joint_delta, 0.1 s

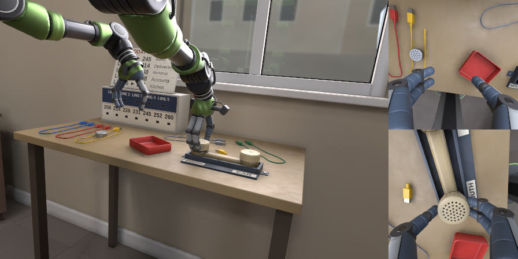R joints -10 -1 78 -13 -38 -160, 501 -164 856, 0 0 -100, -100 4 0, 49, tips 0 -34 145, 12 32 147, -12 33 147. L joints -5 2 89 39 -81 102, 487 118 939, 0 0 -100, 18 -98 0, 70, tips 0 44 145, 12 -43 146, -12 -43 146. Torso joints 828. Base. Camera -193 -509 1066, 86 46 -21, 49 -87 8

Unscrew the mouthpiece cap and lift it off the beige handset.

R496501500480494532503t500497500i500502500m500502500 L500500500500500500499t500500500i500500500m500501501 B500500500
